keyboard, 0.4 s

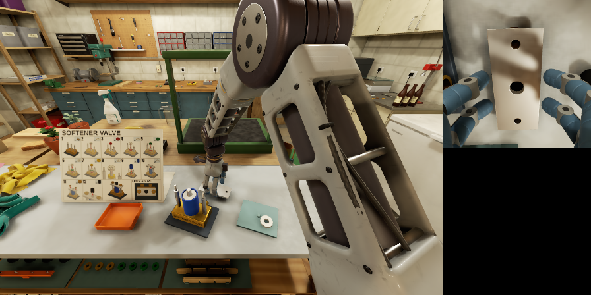R -27 512 493, 0 100 1, 32 0 95, 58, tips 18 -37 146, 18 37 146, -18 37 146, -18 -37 146. Camera 551, 0 54 84, 100 0 0

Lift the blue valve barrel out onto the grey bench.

> a8 r84 s12 z11 thumb 0 -3 0 index 0 3 0 middle 0 4 0 ring 0 -3 0
